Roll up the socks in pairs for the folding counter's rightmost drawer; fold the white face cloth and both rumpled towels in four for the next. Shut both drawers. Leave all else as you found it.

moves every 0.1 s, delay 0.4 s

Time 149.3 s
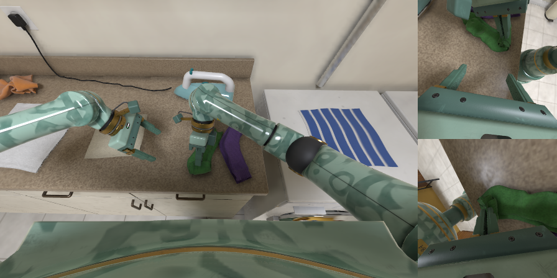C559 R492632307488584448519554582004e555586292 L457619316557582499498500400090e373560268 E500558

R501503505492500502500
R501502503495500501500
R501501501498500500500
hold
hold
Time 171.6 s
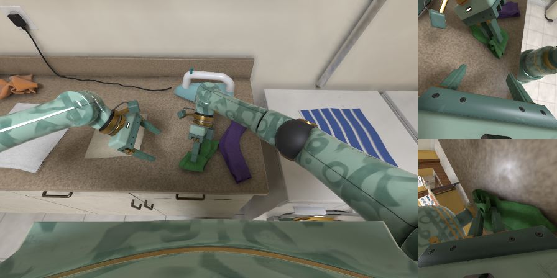C559 R488635311480574436523567571015e550579297 L457619316557582499498500400090e373560268 E500558

R501501503510500497500
R501501502510500497504
R501501503510500497500
R501500503510500497500e506502499
R501500502507500498500
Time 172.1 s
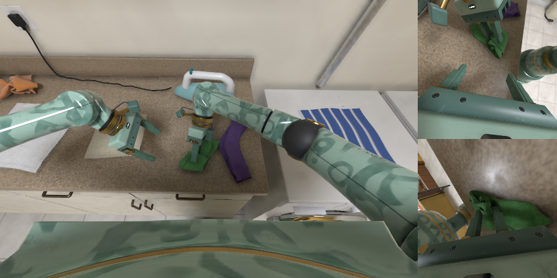C559 R489636313483584448526554580025e554579297 L457619316557582499498500400090e373560268 E500558

hold
hold
R500499499
hold
hold
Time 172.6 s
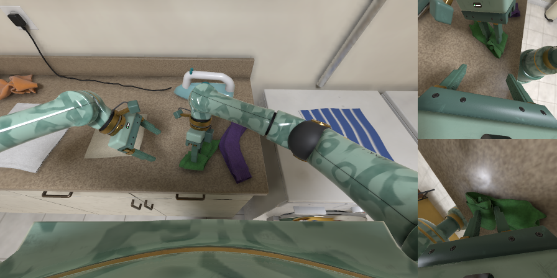C559 R489636314487591460528542586029e557580297 L457618316557582499498500400090e373560269 E500558

R500498501
R501495502501500500500
R501492502502500499500
R501490502503500499500
R501489502504500498500
R501489501506500498507
R500491498508500497500
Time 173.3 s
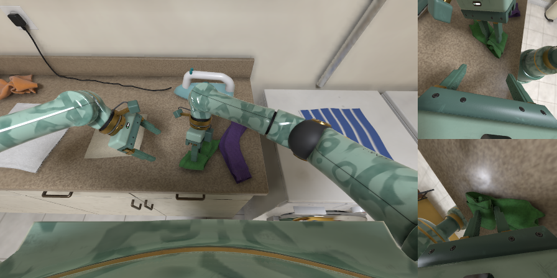C559 R489635314487591461528541587029e558579298 L457618316557582499498500400090e373560268 E500558

R499492495511500497510
R498493493513500496500
R498493492513500496506
R497494491513500496500
R497494491514500495505
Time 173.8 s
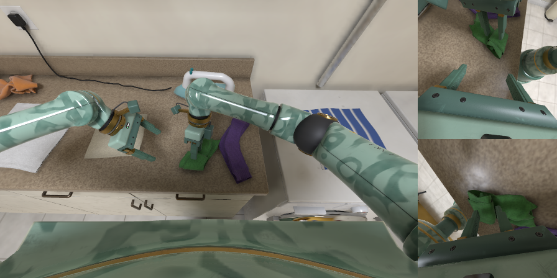C559 R489630314491595471530530591042e560576300 L457618316557582499498500400090e373560268 E500558

R498494492513500495500
R498494493512500496500e494496502
R499495494509500497500
R499496495506500498500
R500498498503500499500
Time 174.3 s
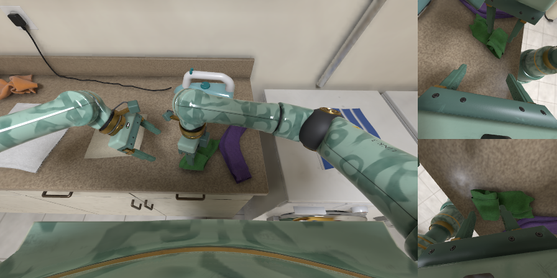C559 R488626311499600496531505595053e560573301 L457618316557582499498500400090e373560268 E500558

R500499499501500500503
hold
hold
R500500500
hold
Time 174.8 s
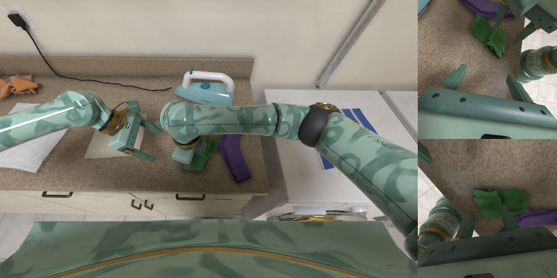C559 R487625309503600508531492595054e558572302 L457619316557582499498500400090e373560269 E500558

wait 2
R500501499503499499500
R499502498506498498500
R499503497509497497500
R499504497511497497500
R499505496513497497500
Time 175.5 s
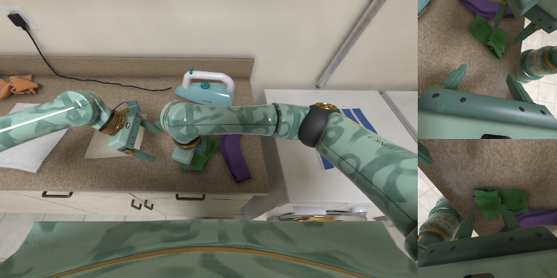C559 R487625309503600509531490595056e558572302 L457619316557582499498500400090e373560268 E500558

R499506496515496496500
R498506496515496496500
R499507497513496496500
R499508498511497497500
R500510500509498498500
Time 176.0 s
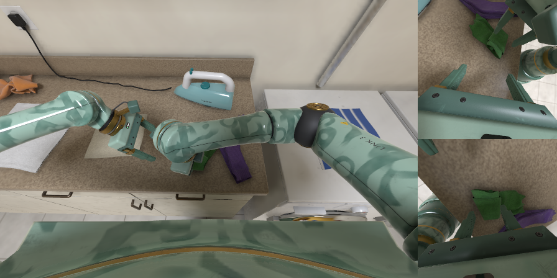C559 R487627307507595530524469592056e554572302 L457619316557582499498500400090e373560268 E500558

R500511501506499499500
R501511502503500499500
R501509502502500499500
R501507502
hold
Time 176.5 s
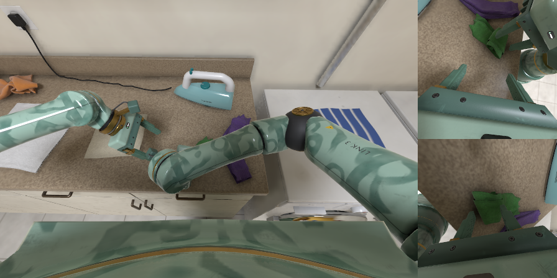C559 R486632307510587548518451586056e549574300 L457619316557582499498500400090e373560269 E500558

hold
hold
hold
R500500500500500501497
R500501501
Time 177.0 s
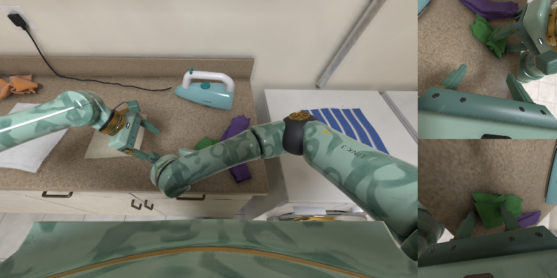C559 R486635307511586549517450585056e549576299 L457619316557582499498500400090e373560268 E500558

R500502501500500501494
R501502501500500500492
hold
R500501500500500500493
hold
R500501500500500500497
hold
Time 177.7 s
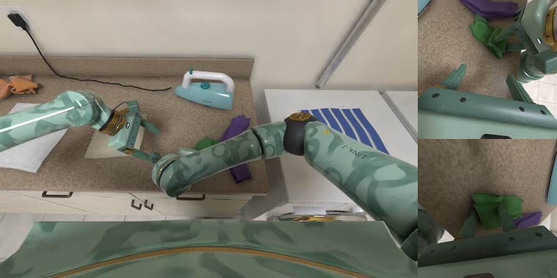C559 R487636308510587549518450585045e550576299 L457619316557582499498500400090e373560268 E500558

R500501500500500500496
hold
R500501500500500500496
R501501500
R501501500500500500495
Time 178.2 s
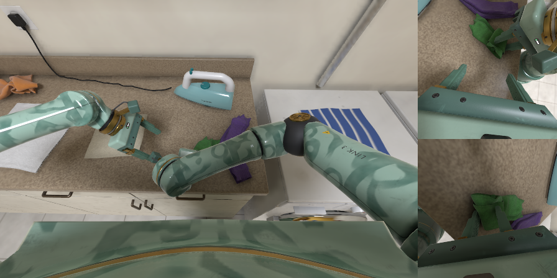C559 R486636308510587549518450585031e550576299 L457619316557582499498500400090e373560268 E500558

R501501501
R500501501500500500497
R500501500
R500502500500500500494
hold
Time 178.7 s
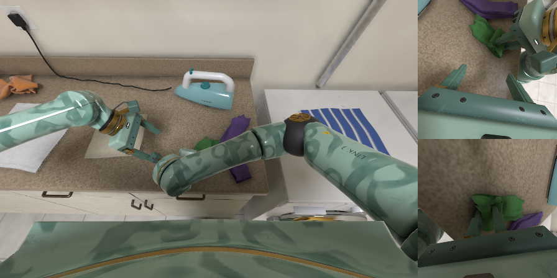C559 R487637308510587549518450585022e550576299 L457619316557582499498500400090e373560269 E500558

hold
R500502501500500500494
hold
R501502500
R501502500499500500494
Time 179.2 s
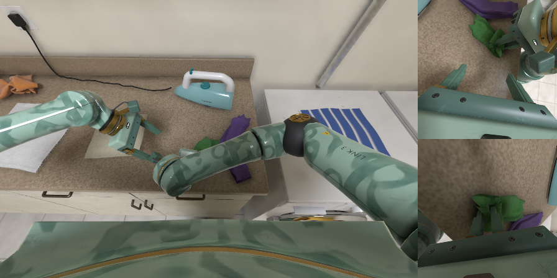C559 R487637309510586549518450585015e550576299 L457619316557582499498500400090e373560269 E500558

R501502500499500500494
R500502500499500500495
R500502500500500500495
R500503499500500501495
R501503499
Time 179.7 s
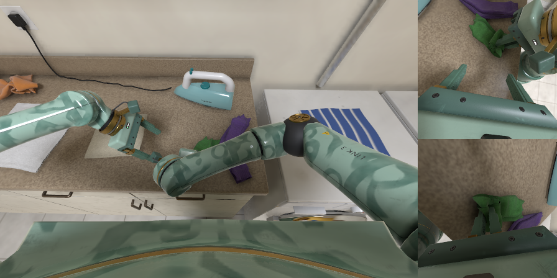C559 R487637309510586549518450584010e550576299 L457619316557582499498500400090e373560269 E500558

R501502500499500500500
hold
hold
R500501499496501501500
R499499498493501502500
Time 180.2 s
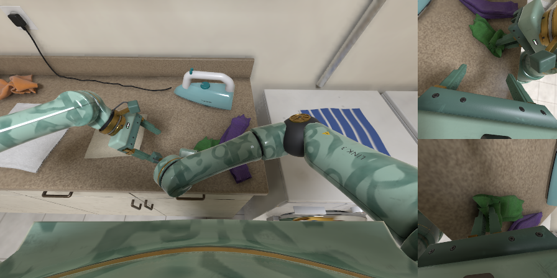C559 R487637309510586550518449584009e550576299 L457619316557582499498500400090e373560269 E500558

R497497497490502502500
R496495496488502503500
R496493495485503504500
R496491496484503504500
R496490497484503504500
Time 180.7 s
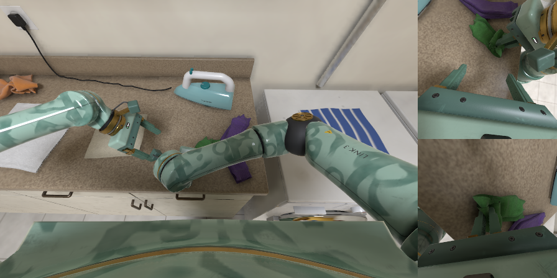C559 R486636308509590543520456588009e551576299 L457619316557582499498500400090e373560268 E500558

R496490497484503504500
R497492498484504504500
R499494500484504505500
R501496503485504506500
R502497506485505506500
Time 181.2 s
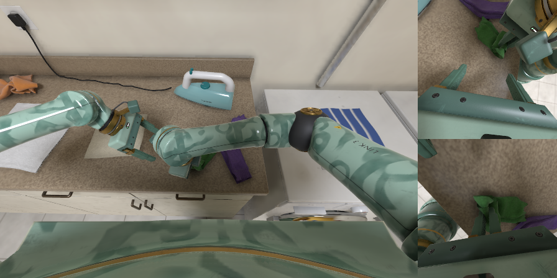C559 R484632306504599516527483595009e554573301 L457618316557582499498500400090e373560268 E500558

R503497507485505505500e509506497
R504498507485505506500e508506497
R504498507485505506500e507504497
R504498508485506506500
R504499507485506506500
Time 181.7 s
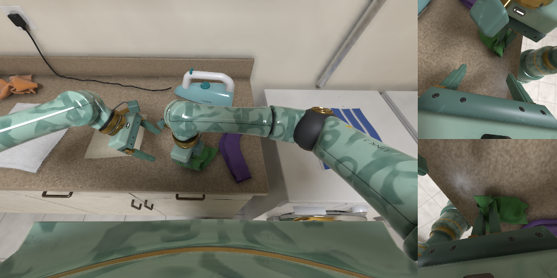C559 R484630309495599489535512593009e558574301 L457618316557582499498500400090e373560268 E500558

R504501507486506506500
R504502507486505507500
R505503507487505507500
R505504507487506507500
R505504507487506507500
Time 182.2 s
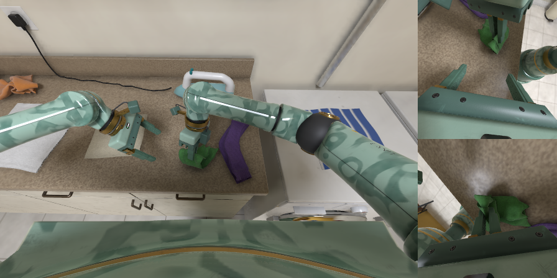C559 R487630312482592465541540582009e561577299 L457619316557582499498500400090e373561268 E500558

R505505507488505507500
R505506507489505506500
R504507506491504505500
R503508504492503505500
R502507503494502504500
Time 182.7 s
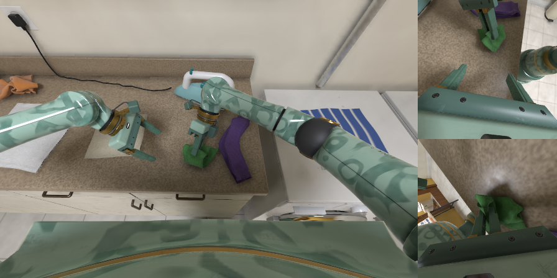C559 R489632316467578447541562566008e561579298 L457619316557582499498500400090e373560268 E500558

R501505501496502502500
R501502500499501501500
hold
hold
hold
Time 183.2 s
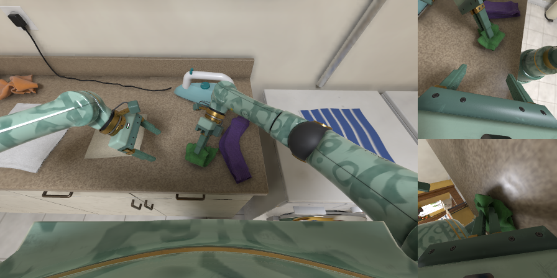C559 R490635318458568439539573556008e557580297 L457619316557582499498500400090e373561268 E500558

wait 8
R500500500499501500500
R501499499499502500500
R502497499500504500500
R503497499500505500500
R504496499500505500500
R504496498500506500500
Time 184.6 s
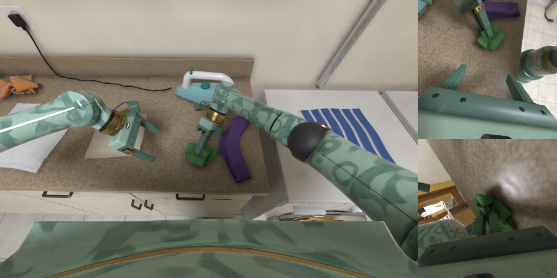C559 R491635318457568440540574555008e558581297 L457619316557582499498500400090e374560269 E500558

R504498499500505500500
R504501499499504500500
R502501499499503500500
R501501499500503500500
R501500499
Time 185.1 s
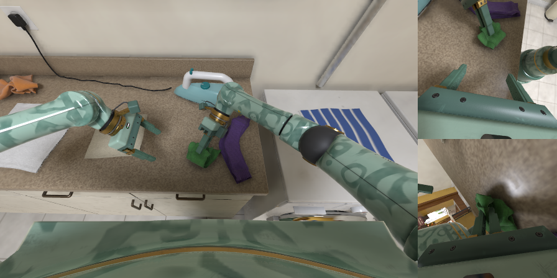C559 R493634318452569445545573552008e565583295 L457619316557582499498500400090e373560269 E500558

hold
hold
hold
hold
R501500500501500499504
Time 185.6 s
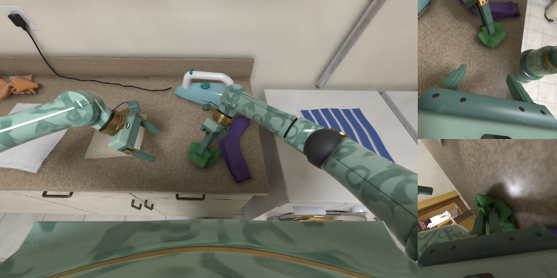C559 R493635318450568447547573550008e568584294 L457619316557582499498500400090e373560268 E500558

R501501500503500497510
R501501501504500496500
R501500501505500496496
R501500501505500496500
R502501500505500496505
R502501501505500495500
R502501501506500494510
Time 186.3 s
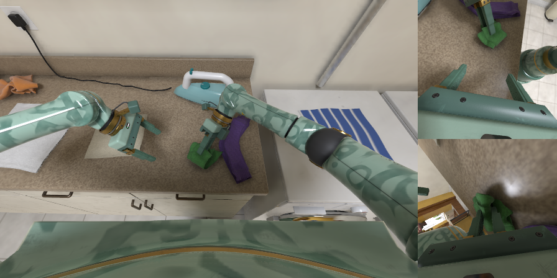C559 R494635318454573450550568554015e569583294 L457619316557582499498500400090e373560268 E500558

R502501502507500493500
R502500502508500493504
R502500502508500493500
R502500502508500493505
R502500501508500493500
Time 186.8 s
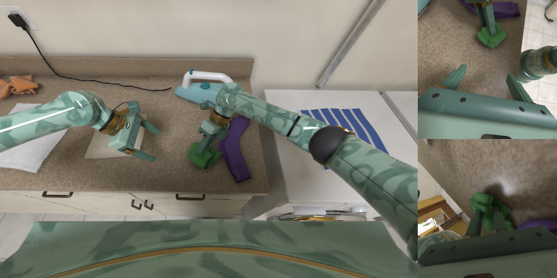C559 R495636319462582458556557560025e570582295 L457619316557582499498500400090e373560268 E500558

R502500501507500493500
R502500501505500496500
hold
R500500500
hold
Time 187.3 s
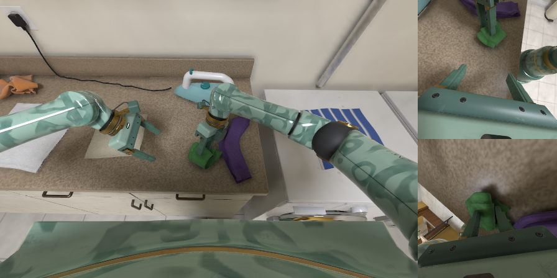C559 R496636320473592471563540567034e571579297 L457619316557582499498500400090e373561269 E500558

hold
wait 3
R501497500500500499500
R502494501
R502490501501499498500
R503487501502498498500
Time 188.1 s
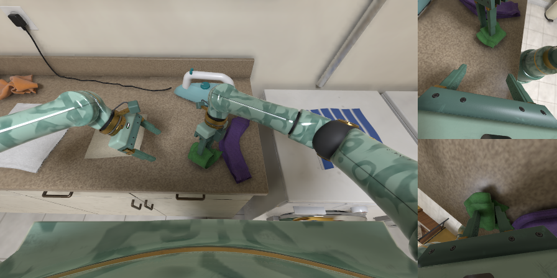C559 R496636320474592472563538568034e571579297 L457619316557582499498500400090e373561269 E500558

R504486501504497497500
R506487499505495497503
R507488495506492496500
R507489492507489496506
R507490491508487495500
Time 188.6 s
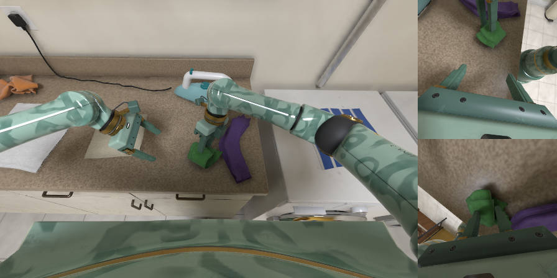C559 R497631321478594475563534570034e572576299 L457619316557582499498500400090e373560268 E500558

R507491491509486495508
R507491490509486495500
R508490490509486495500
R507491491508487495500
R506492492507488495503
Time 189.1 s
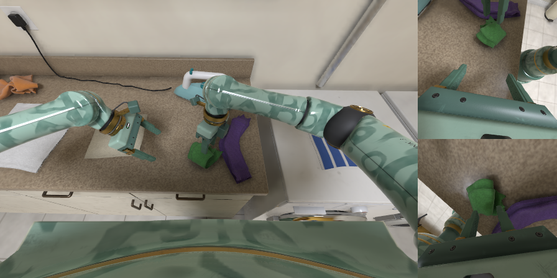C559 R501625318489598485549519585042e574571301 L457619316557582499498500400090e373561269 E500558

R505494493506491496500
R503495495505493497500
R502497497
hold
hold
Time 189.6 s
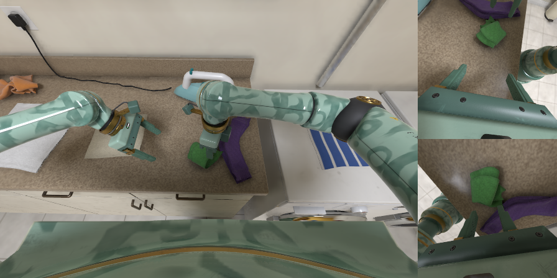C559 R504621313499600498530502595045e576567303 L457619316557582499498500400090e374561269 E500558

hold
R503501498500497500500e503505497
R507502495501494500500
R513504492501491500500
R517505490501488500500
R519506488502485501500
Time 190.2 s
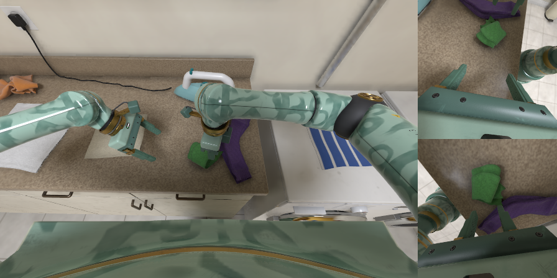C559 R504620313501600500527500596045e576567303 L457619316557582499498500400090e373560268 E500558

R520507487502483501500
R521507486502483500500
R521507486502484500500
R521507487502484500500
R520507487502484500500
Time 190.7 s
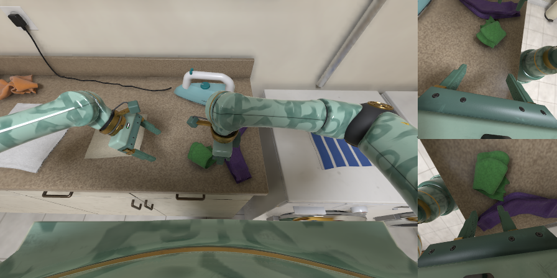C559 R512623308499600503506497600045e585570298 L457619316557582499498500400090e373561268 E500558

R519508488502485500500e520509483
R517511489502487500500
R512514491502491500500
R507516493502494501500
R504515496502497501500
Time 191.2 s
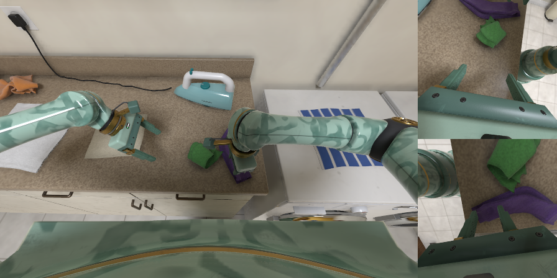C559 R523627301498600506476494597045e597574290 L457619316557582499498500400090e373561268 E500558

R502511497
R501506498501500500500
hold
hold
hold
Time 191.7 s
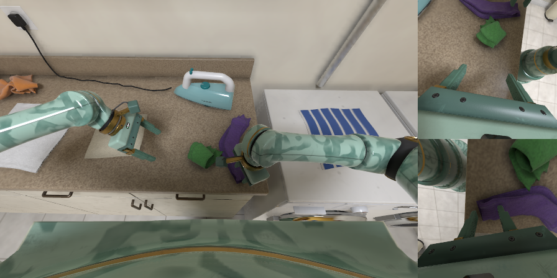C559 R527634298496600509464490593045e601578283 L457619316557582499498500400090e373560269 E500558

R501502501
R502505501
R502507501501501500500
R501507500
R501504500
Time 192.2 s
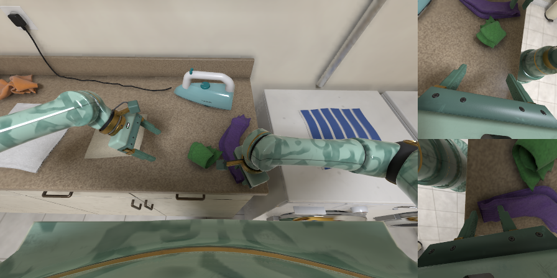C559 R528635297496599509464490593045e601579283 L457619316557582499498500400090e373560269 E500558

hold
hold
hold
R500500500
R500501500
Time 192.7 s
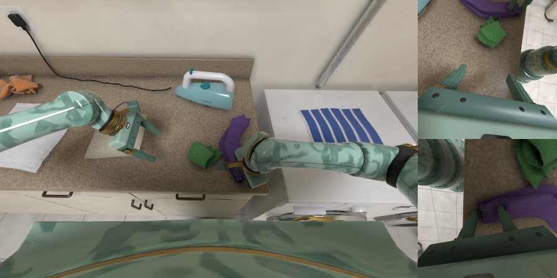C559 R528638298496599510465489593045e602580281 L457619316557582499498500400090e373560268 E500558

R500502500
R500502500
R500502500
R500502500
R499502500500500500495
R499502499
R500502499
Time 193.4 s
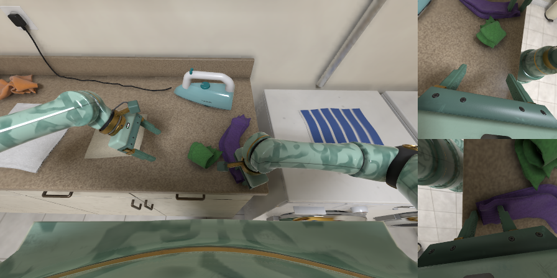C559 R528639298496599510465489593045e602581281 L457619316557582499498500400090e373560269 E500558

hold
R500502500500500500495
hold
R500501500500500500492
hold
R500501500500500500503
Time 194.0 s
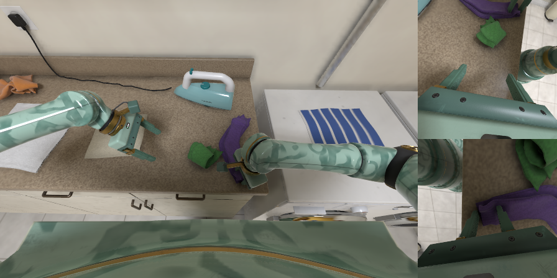C559 R528640298496599510464489593035e601581281 L457619316557582499498500400090e373560269 E500558

hold
R500502500500500501493
hold
R500501500500500500500
hold
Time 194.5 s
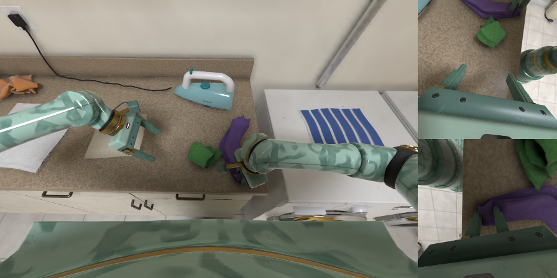C559 R528640298497599510464490593030e601581281 L457619316557582499498500400090e373560269 E500558

R500501500500500500496
hold
R501502499
hold
R501501499500500500494
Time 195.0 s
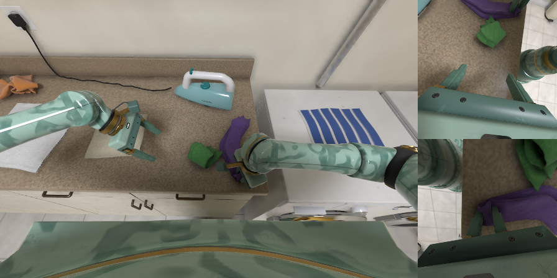C559 R528640298496599510464489593019e601581281 L457619316557582499498500400090e373560269 E500558

hold
R500502499
hold
R501502499499500499496
hold
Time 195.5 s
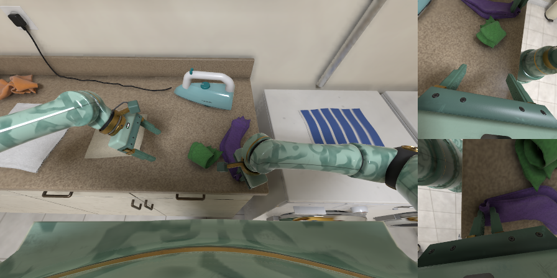C559 R528640298496599511464488593013e602581281 L457619316557582499498500400090e373560269 E500558

hold
hold
R501502499500500500496
hold
hold
R500501499
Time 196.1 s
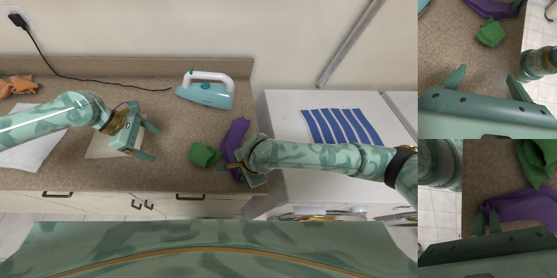C559 R528640298496599510464489593010e601581281 L457619316557582499498500400090e373560269 E500558

hold
R501502499
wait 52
R500500500497500499500
R500497500495500498500
R500493500492500497500
R500490501490500497490
